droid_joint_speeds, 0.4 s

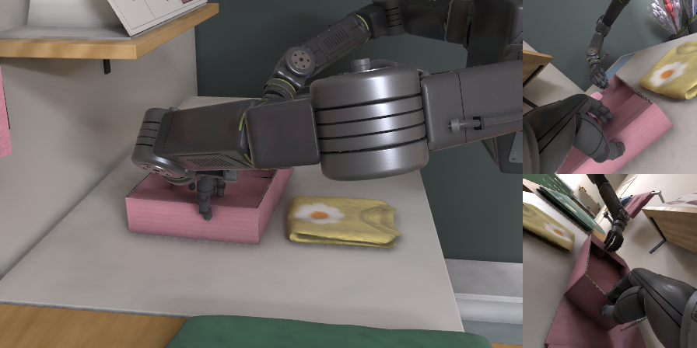R joints 94 65 -113 112 124 -23 -48, 480 -157 42, 13 28 -95, 40 86 31, 0, tips 13 33 104, 18 44 106, 3 44 106, -11 45 103, -23 40 92. L joints 93 46 -108 86 -31 52 98, 518 113 55, -1 -28 -96, 7 96 -28, 42, tips 13 -17 104, 18 -70 105, 3 -72 105, -11 -65 102, -24 -64 92. Torso joints 616. Base. Camera 326 925 429, 13 -92 -37, -99 -14 -1

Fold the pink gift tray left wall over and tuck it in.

[0.00, 0.00, 0.00, 0.00, 0.00, 0.00, 0.00, 1.00, 0.000, 0.000, 0.000, 0.000, 0.000, 0.000, 0.000, 0.000, 0.000, 0.000, 0.000, 0.000, 0.000, 0.000, 0.000, -0.16, 0.07, 0.16, -0.07, 0.20, 0.08, -0.21, 0.90, 0.000, 0.000, 0.000, 0.000, 0.000, 0.000, 0.000, 0.000, 0.000, 0.000, 0.000, 0.000, 0.000, 0.000, 0.000, 0.000, 0.000, 0.000, 0.000]
